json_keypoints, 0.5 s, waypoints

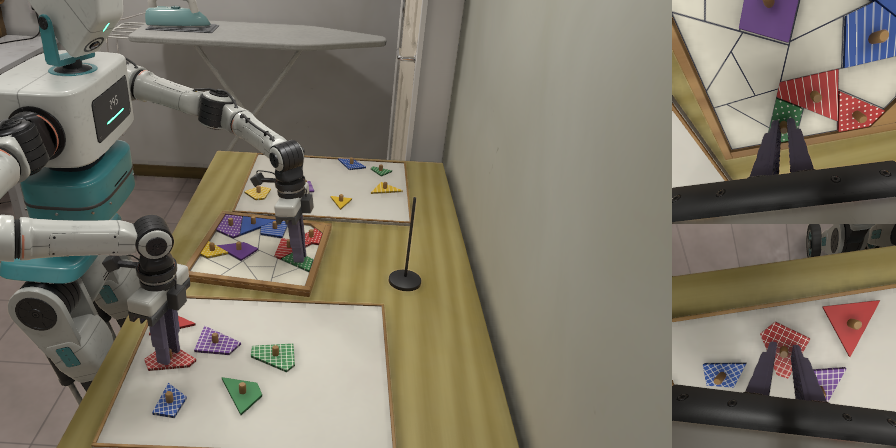R 362 -425 30, 0 0 -100, 26 96 0, 24. L 580 -71 35, 12 -2 -99, 17 99 0, 12. Base. Camera 692 -1270 832, -2 86 -51, 100 5 4
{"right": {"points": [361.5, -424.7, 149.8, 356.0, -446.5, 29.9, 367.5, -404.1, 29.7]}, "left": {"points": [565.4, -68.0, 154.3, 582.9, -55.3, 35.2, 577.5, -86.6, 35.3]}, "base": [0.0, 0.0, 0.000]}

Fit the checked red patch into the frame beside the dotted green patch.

{"right": {"points": [361.7, -424.9, 157.7, 359.2, -435.0, 37.7, 364.5, -415.7, 37.7]}, "left": {"points": [565.8, -67.7, 161.1, 584.3, -48.9, 42.0, 576.9, -91.9, 42.0]}}
